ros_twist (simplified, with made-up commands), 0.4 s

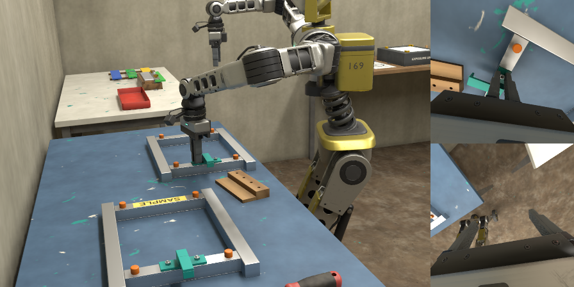R 403 -405 228, 0 0 -100, 0 -100 0, 110. L 415 273 48, 0 0 -100, 51 -86 0, 10. Base. Camera 221 1638 533, 10 -95 -31, -100 -9 -5

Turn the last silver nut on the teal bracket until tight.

right_twist: {linear: {x: 0.000, y: 0.000, z: 0.000}, angular: {x: 0.00, y: 0.00, z: 0.00}}
right_gripper: {position: 0.110}
left_twist: {linear: {x: 0.000, y: 0.000, z: 0.000}, angular: {x: 0.00, y: 0.00, z: -0.33}}
left_gripper: {position: 0.000}
cmd_vel: {linear: {x: 0.000, y: 0.000}, angular: {z: 0.000}}
